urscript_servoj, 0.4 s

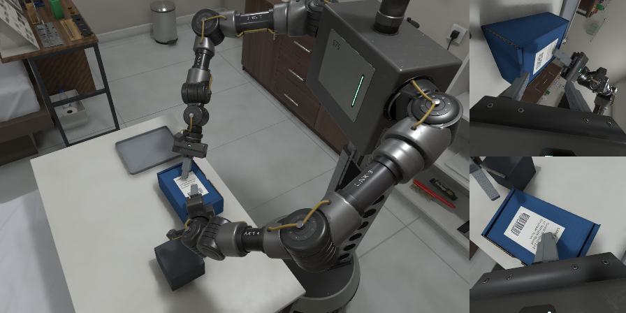R joints 78 31 -122 94 -12 -12 -94, 571 -109 95, 35 54 -77, 84 -55 0, 0. L joints 68 24 -105 65 -17 46 -31, 559 35 139, -17 -90 -40, 12 -42 90, 71. Torso joints 874. Base. Camera 680 673 1014, -24 -65 -72, -95 30 5
servoj([1.3690, 0.5454, -2.1245, 1.6430, -0.2088, -0.2159, -1.6469]) # right
rq_move(255) # right
servoj([1.1891, 0.4169, -1.8363, 1.1316, -0.2930, 0.8052, -0.5478]) # left
rq_move(91) # left
set_torso([0.874])
set_base([0.000, 0.000, 0.0000])

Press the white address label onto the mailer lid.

servoj([1.3686, 0.4919, -2.1049, 1.6704, -0.2375, -0.2805, -1.6000]) # right
servoj([1.3012, 0.6069, -1.8593, 1.3613, -0.3028, 0.7940, -0.4975]) # left
rq_move(0) # left
set_base([0.000, 0.000, -0.0002])
